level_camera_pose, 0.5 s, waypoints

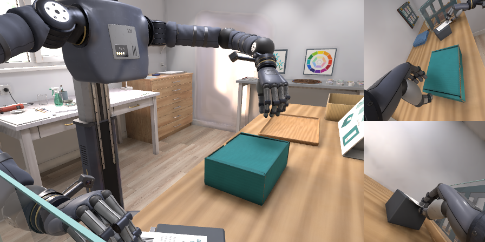R -76 267 256, 78 50 -39, 45 -87 -22, 3, tips 15 37 125, 21 55 126, 4 55 126, -13 52 123, -27 52 109. L 253 178 669, 0 100 -9, 3 9 100, 43, tips 15 -18 124, 21 -75 126, 4 -75 125, -13 -76 122, -28 -78 109. Base. Camera 1195, 0 29 96, 100 2 0
R481567314578550461545413478003t500500500i500500500m500500500r500500500l500500500 L563544417500600491503509600043t500500500i500500500m500500500r500500500l500500500 B500500500

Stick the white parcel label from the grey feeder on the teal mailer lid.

R479563314577550461545413478000t502516494i499492496m500495498r501496498l500499500 L563545417499600491503509600042m500501500
